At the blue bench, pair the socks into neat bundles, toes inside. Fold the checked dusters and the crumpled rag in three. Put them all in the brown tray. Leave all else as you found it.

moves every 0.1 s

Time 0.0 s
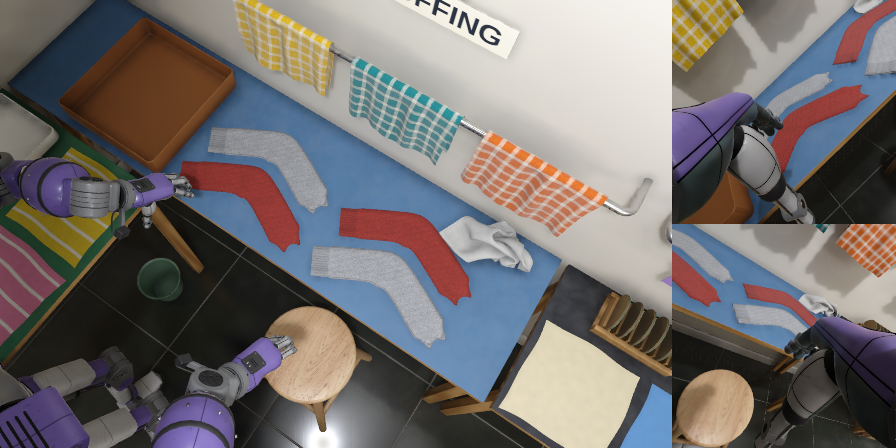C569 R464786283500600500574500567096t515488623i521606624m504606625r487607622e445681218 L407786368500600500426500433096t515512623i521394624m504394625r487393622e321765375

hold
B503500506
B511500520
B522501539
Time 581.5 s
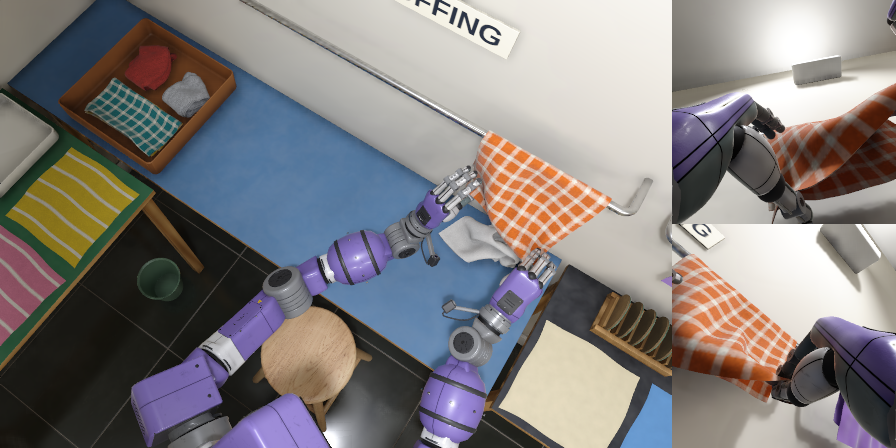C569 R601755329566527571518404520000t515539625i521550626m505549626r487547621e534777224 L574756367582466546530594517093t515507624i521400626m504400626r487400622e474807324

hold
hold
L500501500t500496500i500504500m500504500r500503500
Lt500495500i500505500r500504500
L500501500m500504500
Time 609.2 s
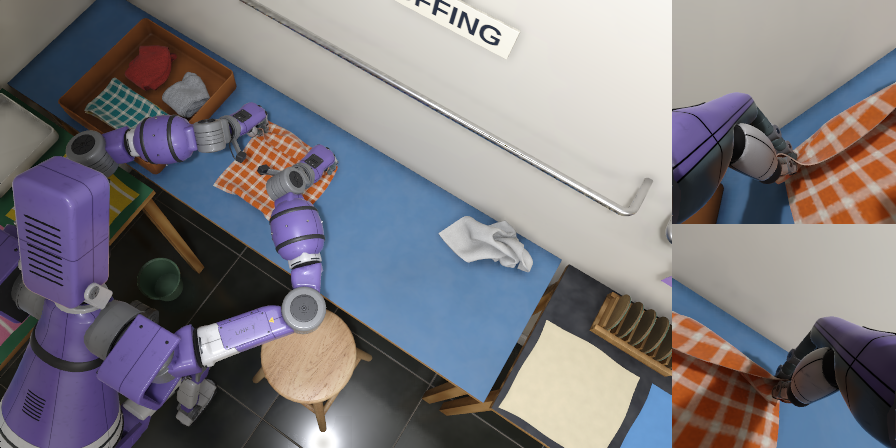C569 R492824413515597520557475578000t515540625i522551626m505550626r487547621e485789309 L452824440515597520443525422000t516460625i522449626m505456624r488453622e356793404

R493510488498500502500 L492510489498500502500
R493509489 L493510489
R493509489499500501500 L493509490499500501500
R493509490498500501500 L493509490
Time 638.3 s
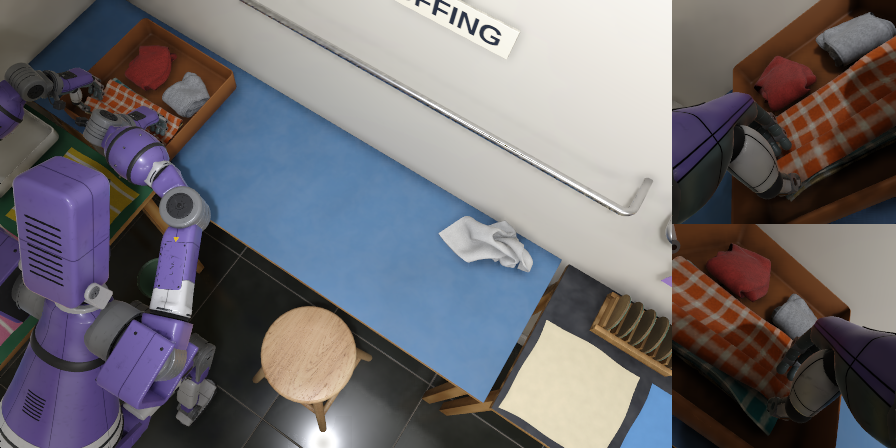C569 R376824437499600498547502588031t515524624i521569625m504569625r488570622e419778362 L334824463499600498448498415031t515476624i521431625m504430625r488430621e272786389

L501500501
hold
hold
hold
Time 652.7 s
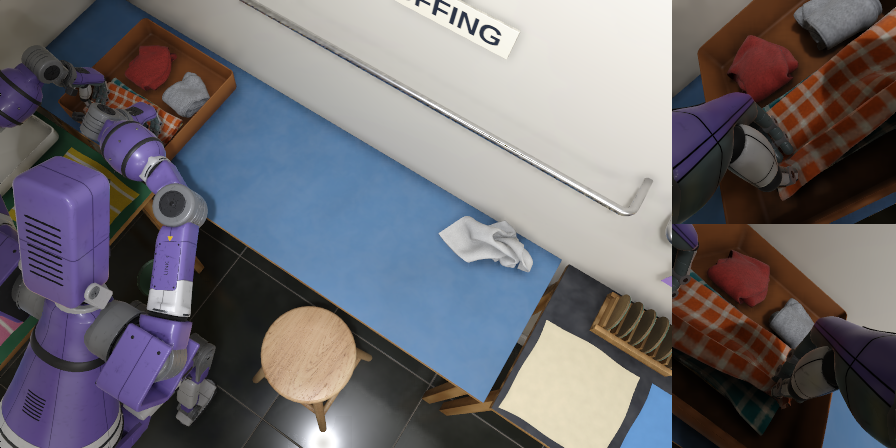C569 R375819437498600497546504589000t515541626i522551626m504550626r488547622e418772361 L336826463484596478446473420013t515467625i521438625m504440626r487437621e284787398

L499501499t500495500i500505500m500506500r500504500
L499501498t500495500i500505500m500506500r500504500
L499502498t500495500i500505500m500506500r500505500
L499502498t500495500i500505500m500506499r500505500
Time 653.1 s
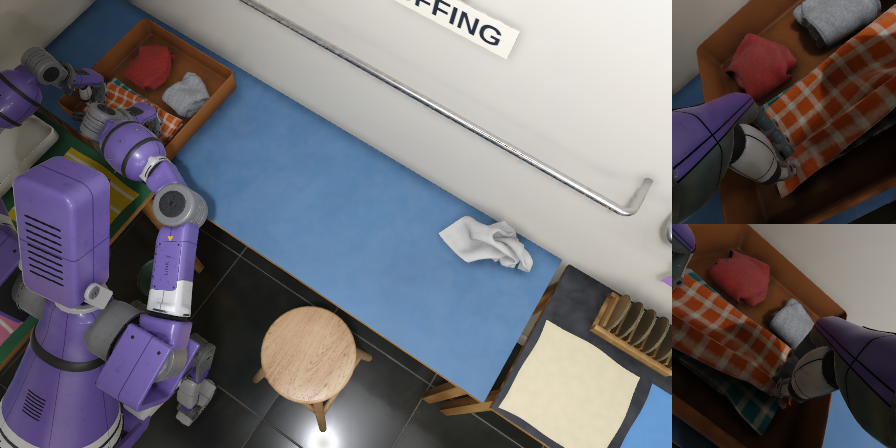C569 R375819437498600497546504589000t515541626i522551626m504550626r488547622e418772361 L335827462484596478446473420001t515462625i521444625m504448626r487442621e283787397

Lt500495500i500505500m500506499r500505500
L499501499t500493500i500506500r500505500
Li500506499r500505500
Lt500496499m501503499r500505500
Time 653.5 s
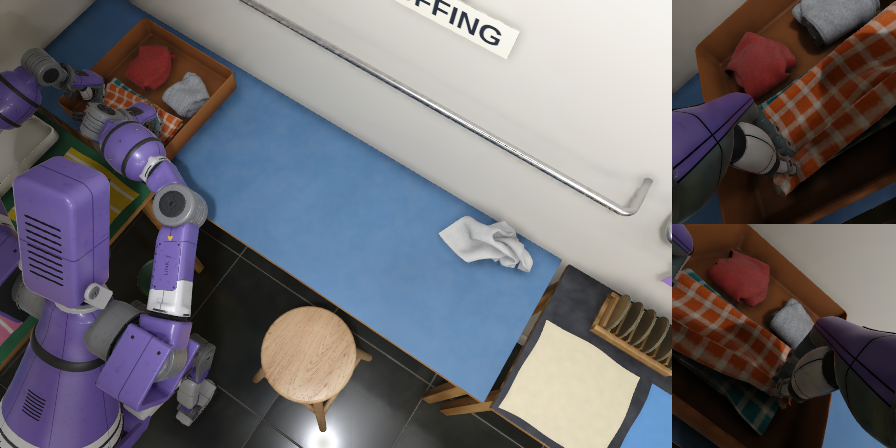C569 R375819437498600497546504589000t515541626i522551626m504550626r488547622e418772361 L335827462484596478446473420000t515461626i522446627m503450627r487448622e282787397

Lt501479493i498513496m501507497r500505500
Lt503465485i497521491m502511494
Lt505455477i497526487m502514492
hold
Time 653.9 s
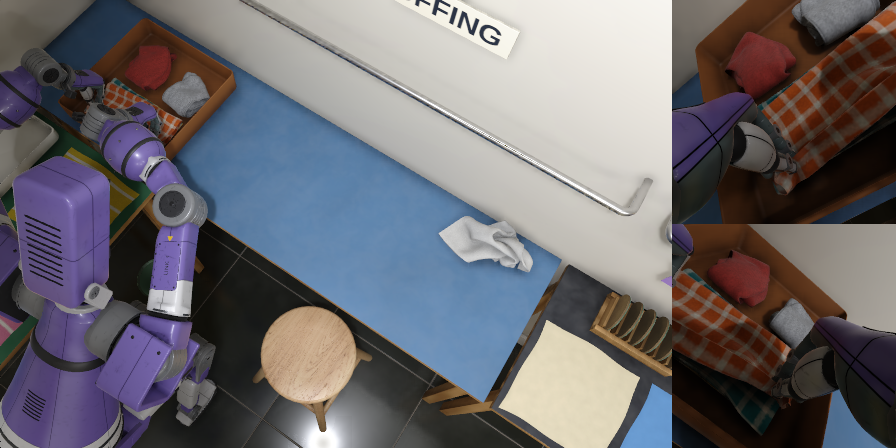C569 R375819437498600497546504589000t515541626i522551626m504550626r488547622e418772361 L335827462484596478446473420000t517459626i522447626m507450627r487453622e282787397

hold
L498501500499500501500
hold
hold
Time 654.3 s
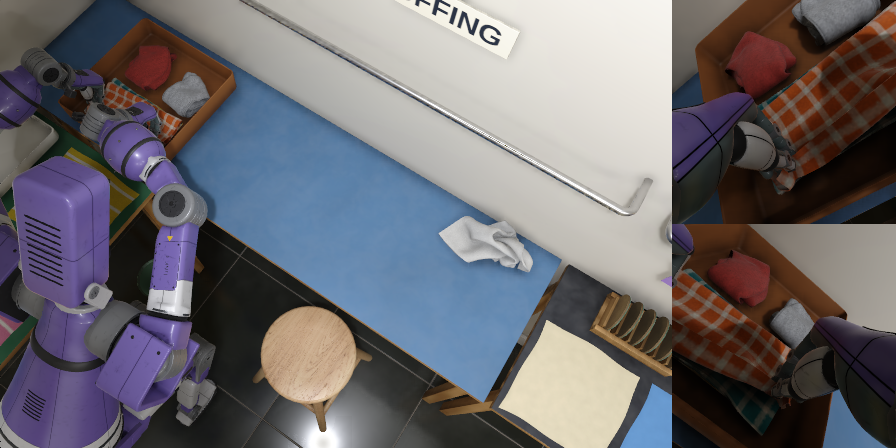C569 R375819437498600497546504589000t515541626i522551626m504550626r488547622e418772361 L335827462484596477446472421000t516456625i522445627m503453626r487453622e283787397

hold
L500496500502500498500
L500492501505500497500
L500490501506500496500
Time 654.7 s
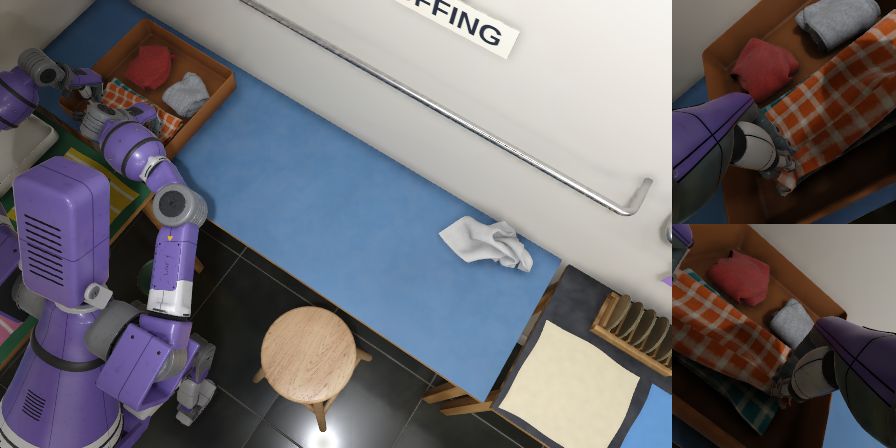C569 R375819437498600497546504589000t515541626i522551626m504550626r488547622e418772361 L335826462486597480445476420000t516456625i522445627m503453626r487453622e281787396

L500490501506500496500
L500490501506500496500
L500490501506500496500
L500490500506500495500
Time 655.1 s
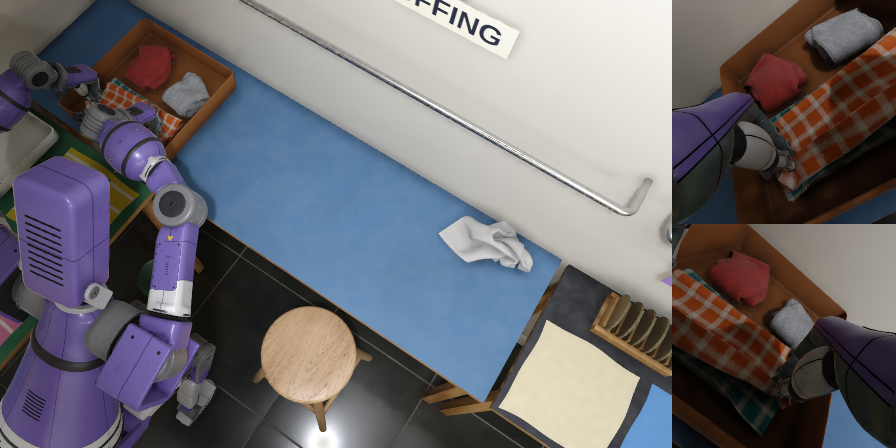C569 R375819437498600497546504589000t515541626i522551626m504550626r488547622e418772361 L335821463493599490444488418000t516456625i522445627m503453626r487453622e278786394

L500491500505500496500
L500494501504500497500
hold
L500500500
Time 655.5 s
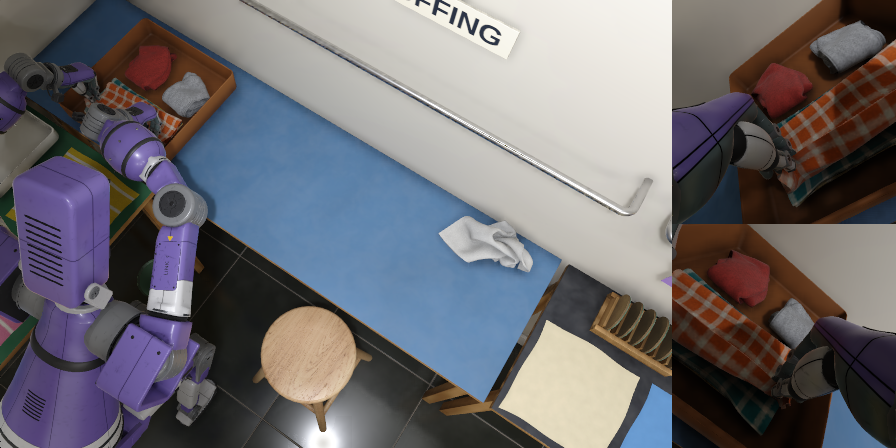C569 R375819437498600497546504589000t515541626i522551626m504550626r488547622e418772361 L335819463496600495444493418000t516456625i522445627m503453626r487453622e275786392

hold
hold
R502493503502500499500 L502493503502500499500
R504485505504500498500 L504485506504500497500e500494500
R505476507506500497500 L505477509507500495500
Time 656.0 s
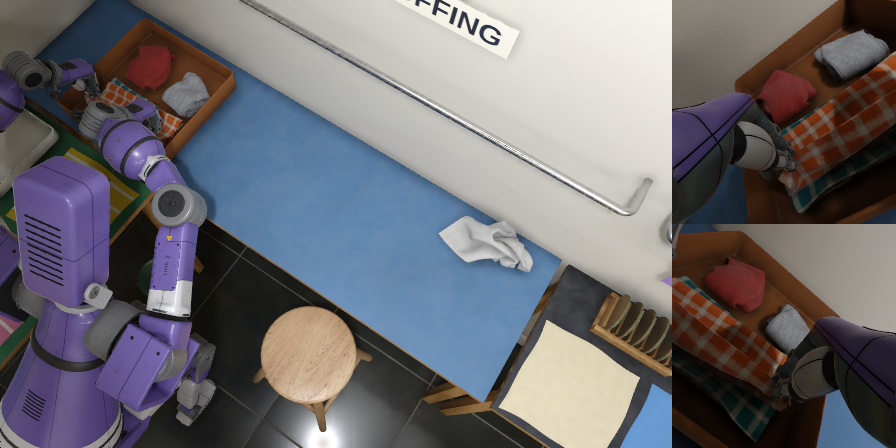C569 R376817438500600499546501589000t515541626i522551626m504550626r488547622e418771361 L336817464498600497444496418000t516456625i522445627m503453626r487453622e276786392

R507470509508500496500 L506471511509500494500
R508468511508500496500 L507469512509500494500
R508467512508499496500 L508467512508500494500
R507468510508499496500 L507468510508500495500
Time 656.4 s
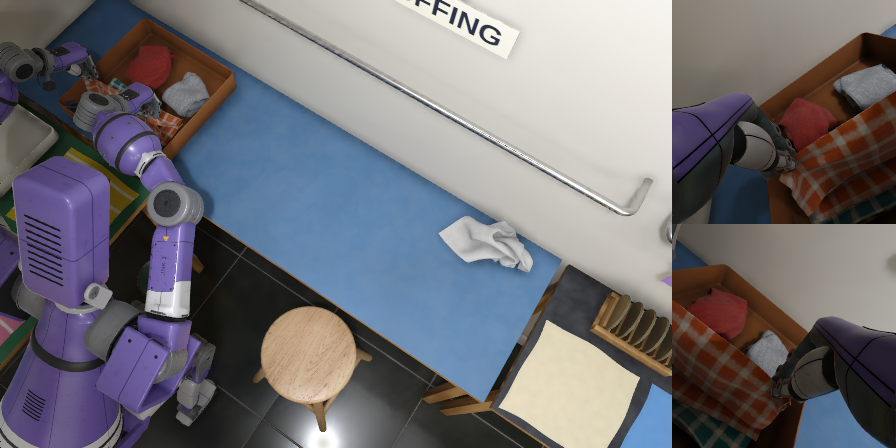C569 R380802443506599511545487589000t515541626i522551626m504550626r488547622e418765360 L340802470507599510444513418000t516456625i522445627m503453626r487453622e276784392

R506467508509499495500 L506467508508500495500
R503466503509499496500e501480493 L502466503508500495500
R499466498508498496500 L499466499507500495500
R496465493508498496500 L495465494507500495500
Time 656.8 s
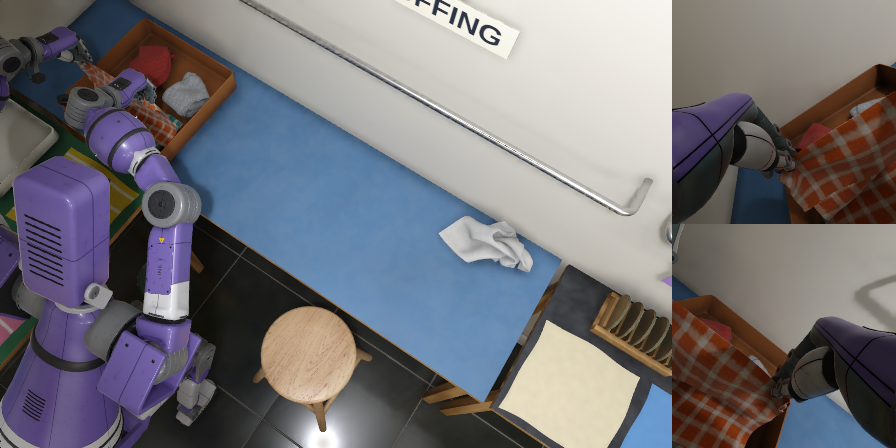C569 R381788444511597523542474587000t515541626i522550626m504550626r488547622e418758357 L341788471514597521445525420000t516456625i522445627m503453626r487453622e277782393

R494467491508498496500 L494467490507500495500t504460478
R492468489508498497500 L492467488507500495500
R491470487507499497500 L491470487506500496500
R488471483507499497500 L488471484506500496500
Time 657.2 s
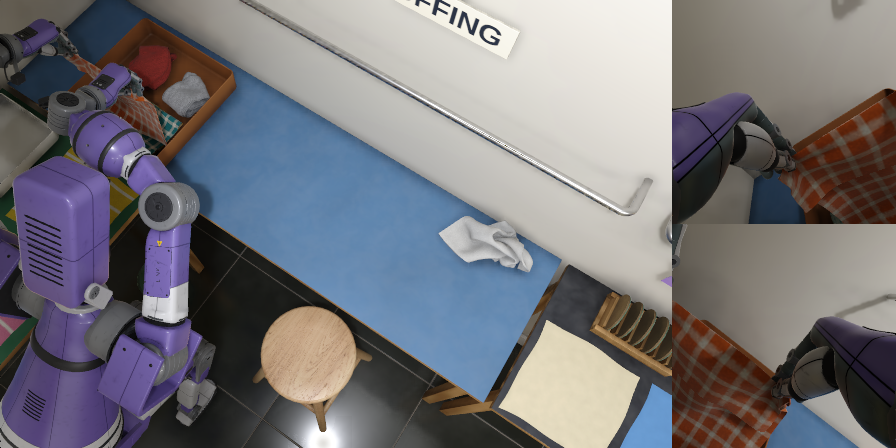C569 R377775440515593534539463584000t515541626i522550626m505550626r488547622e419751354 L338775467520593530447536423000t516456625i522445627m503453626r487453622e273780389

R486474481506500497500 L486474481506500496500
R486476480506500497500e495482490 L485477480505500496500
R487481481504500498500e495484491 L487481482504501497500
R490486485503500499500e496488493 L490486485503501498500
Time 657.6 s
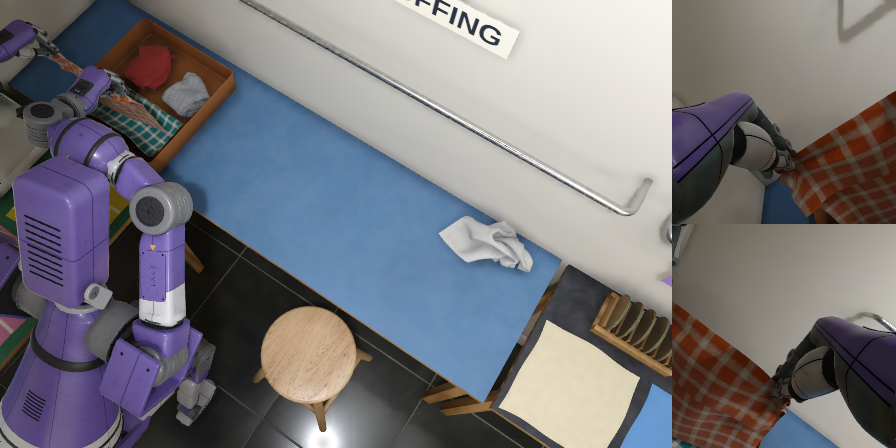C569 R373767433518590540537456582000t515541626i522550626m505550626r488547622e417744351 L332767460525590536449543426000t516456625i522445627m503453626r487453622e268780384

R492490488 L492489488
R495495493500500499500 L495495493
hold
hold
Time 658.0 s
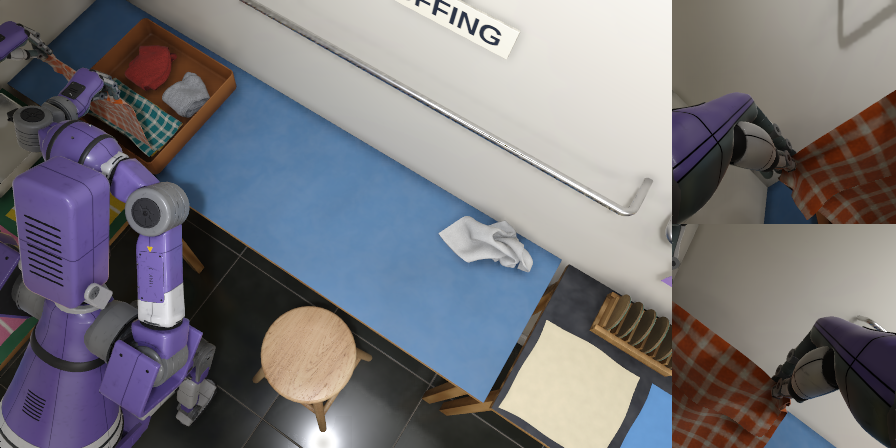C569 R370764429519589541537454581000t515541626i522550626m505550626r488547622e416742349 L330764457525589537449545427000t516456625i522445627m503453626r487453622e266780381

hold
hold
R500506501501500501500 L500504501501499500500
R500512502 L500509503
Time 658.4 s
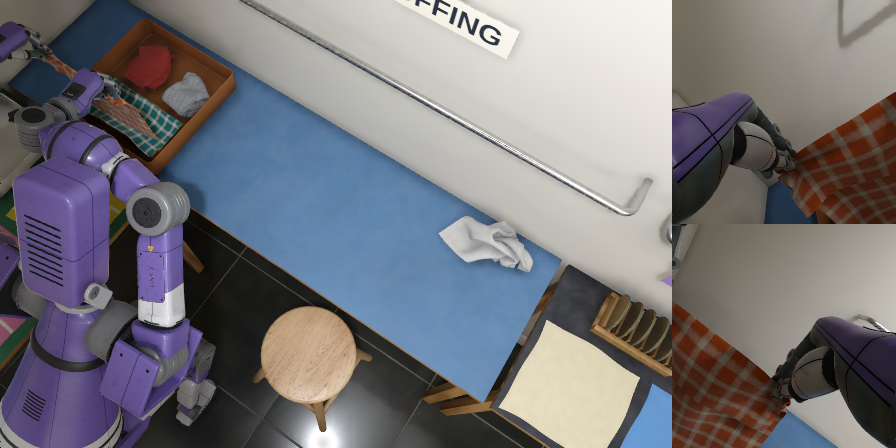C569 R370765430518589542537454581000t515541626i522550626m505550626r488547622e416743349 L330765457525589538449545427000t516456625i522445627m503453626r487453622e266780381

R501519504501500501500 L501517505501499501500
R503522506500500501500 L503521506
R506522510 L506521510
R509519514499500501500 L509518514
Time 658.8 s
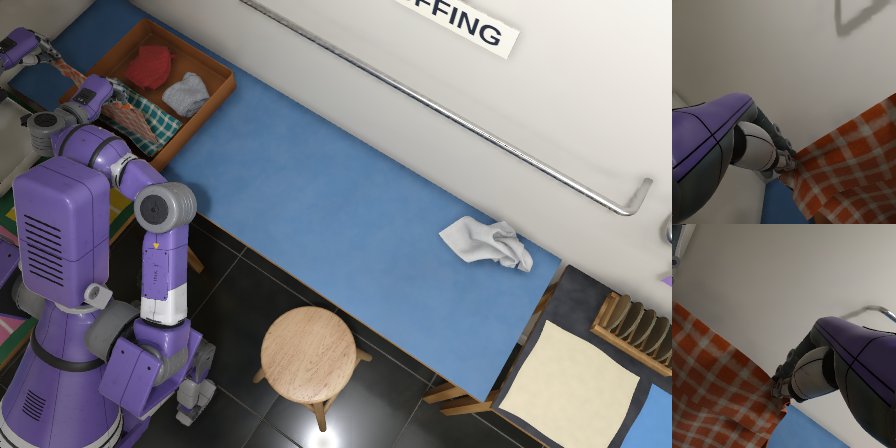C569 R372774433518589542538455581000t515541626i522550626m505550626r488547622e418747352 L332773460524589538449545427000t516456625i522445627m503453626r487453622e264782380

R511516517 L512516517499500501500
R513515518499500501500e506518509 L513515518
R513515518 L513516518499501501500e509499511
R512516517499500501500 L511516517e508499510
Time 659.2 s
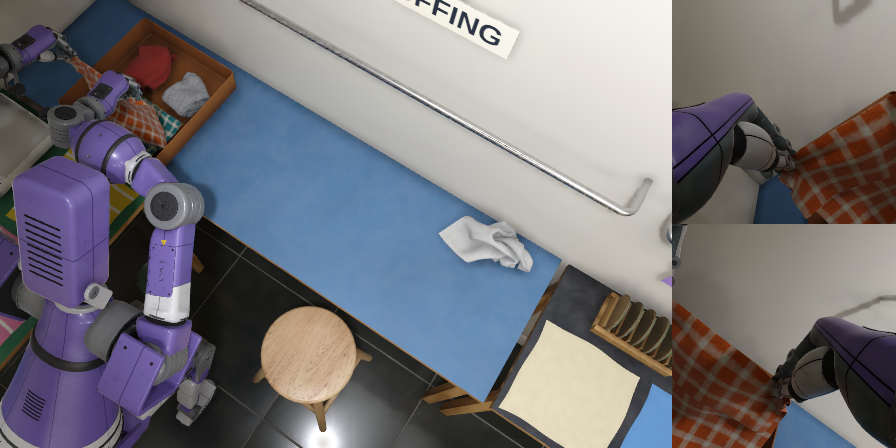C569 R377780440516590540538457582000t515541626i522550626m505550626r488547622e421753355 L337779468523590537448543426000t516456625i522445627m503453626r487453622e268782384

R511516516 L511517516e508501509
R511518515 L511518515499500500500e508502510
R512518516500500500500 L511518516e509500510
R512518516 L511517516
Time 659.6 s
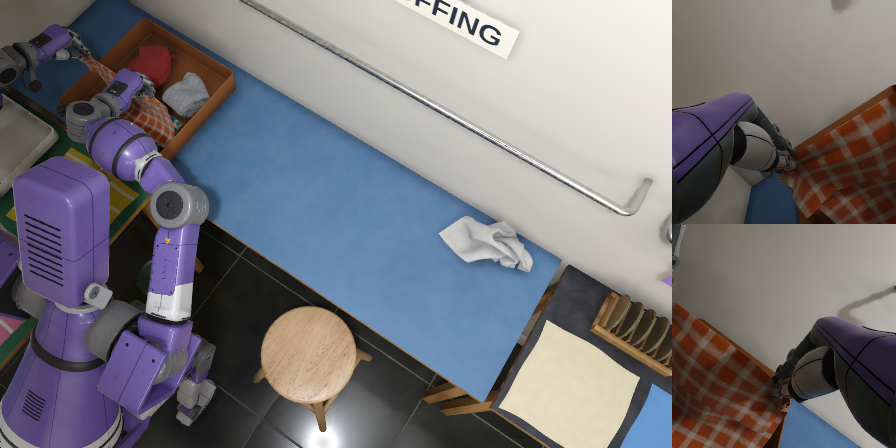C569 R382787447516590539538457582000t515541626i522550626m505550626r488547622e422758357 L342787474523591535448542426000t516456625i522445627m503453626r487453622e272783388

R510517515499500500500 L511516516
R510517515 L511517516500500501500
R511517515e501518506 L511518515
R511517516500500501500e502522506 L511518515
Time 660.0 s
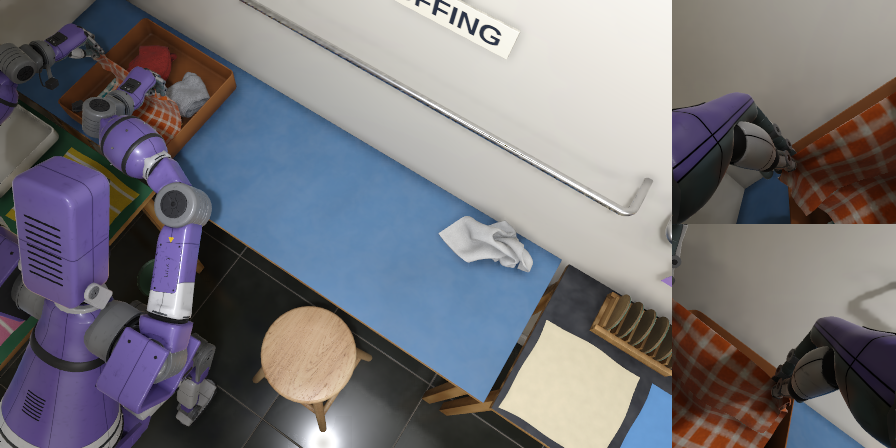C569 R386795453516591538539459582000t515541626i522550626m505550626r488547622e422764359 L346794481522591535448541426000t516456625i522445627m503453626r487453622e276784392

R510517514 L509516514500499500500
R508515513 L508514513
R506511510 L507511510500500500500
R505509508500500500500 L505509508
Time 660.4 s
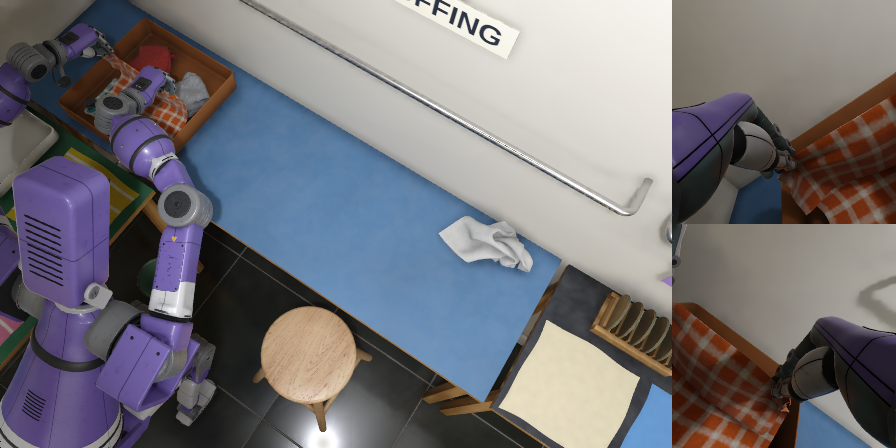C569 R389800458515591538539459583000t515541626i522550626m505550626r488547622e421770361 L349799485522591535448541425000t516456625i522445627m503453626r487453622e280785395

L503505504
hold
L500500500
hold
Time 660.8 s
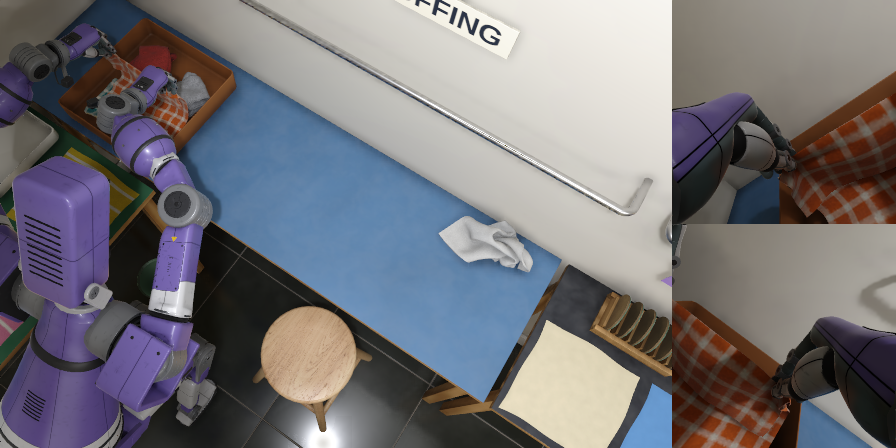C569 R390801459515591538539459583000t515541626i522550626m505550626r488547622e421771361 L350800486522591535448541425000t516456625i522445627m503453626r487453622e281786396

hold
hold
R498500496 L497499495
R495500491501500500500 L494498490500500501500
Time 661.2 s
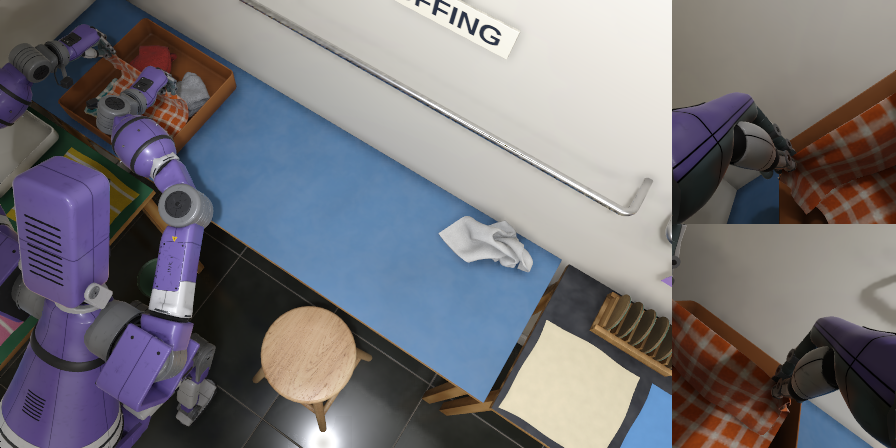C569 R389801458515591538539459582000t515541626i522550626m505550626r488547622e421771361 L349800485522591535448541425000t516456625i522445627m503453626r487453622e280786396

R492500485501499500500 L490497484501499501500
R491501482501499501500 L489498481
R490504481500499501500 L488502480499499501500
R489506482498499501500e506497498 L489505481498500502500
